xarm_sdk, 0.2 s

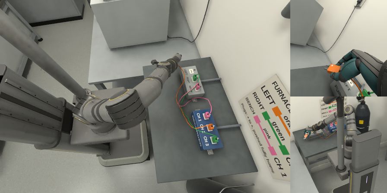R 478 283 104, 12 37 -92, 75 57 33, 12, tips 13 20 104, 13 54 106, 5 36 57. Base. Camera 305 -212 732, -3 43 -90, 99 -10 -8
arm.set_servo_cartesian([477.9, 282.7, 104.0, 160.4, -12.4, 131.7])
arm.set_gripper_position(131)
arm.move_thumb(12.6, 20.1, 104.3)
arm.move_index(12.6, 53.9, 105.6)
arm.move_middle(5.4, 36.3, 56.8)
base.move(0.0, 0.0, 0.0)

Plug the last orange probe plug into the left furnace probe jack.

arm.set_servo_cartesian([489.0, 269.8, 112.3, 161.7, 7.6, 145.3])
arm.set_gripper_position(0)
arm.move_thumb(12.9, 25.0, 103.5)
arm.move_index(12.9, 49.2, 104.6)
arm.move_middle(5.3, 36.3, 57.2)
